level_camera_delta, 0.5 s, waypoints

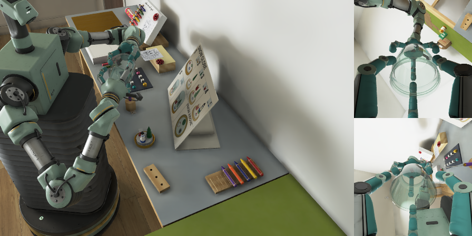R -193 660 959, 8 0 100, -62 78 5, 106, tips 0 -60 147, 53 31 147, -53 30 147. L -188 654 1008, -8 0 -100, 34 94 -3, 81, tips 0 54 146, 42 -24 146, -38 -21 146. Base. Camera 959, 2 68 74, 100 -3 0

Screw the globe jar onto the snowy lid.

R500500502500500500480t500511500i492495500m507496500 L499499499500500500485t500474496i465518488m532515489 B500500500
